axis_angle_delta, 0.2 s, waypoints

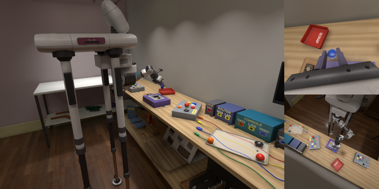R 659 179 143, 68 12 -73, 18 -98 0, 31. Base. Camera -168 -1051 525, 42 85 -31, 89 -45 -3

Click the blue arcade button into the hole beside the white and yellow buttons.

position: -1.4 5.7 0.0; rotation: 0.05 0.01 1.00 4.5; gripper: 0.0
base: 0.0 0.0 0.0
